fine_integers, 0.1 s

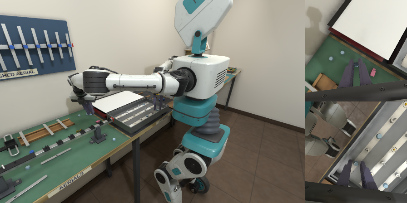R 289 34 839, 0 0 -100, 87 49 0, 26. L 559 382 850, 25 -29 -93, -77 -64 -1, 14. Base. Camera -232 754 1306, 56 -71 -42, -78 -63 3
28862,3449,83907,-15786,-27159,43,2632,55924,38183,85043,26586,-12516,5260,1437,0,0,0

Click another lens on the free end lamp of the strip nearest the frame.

28894,2817,85407,-16140,-26949,43,2632,52381,35725,87544,26564,-12529,5211,0,2,1,3
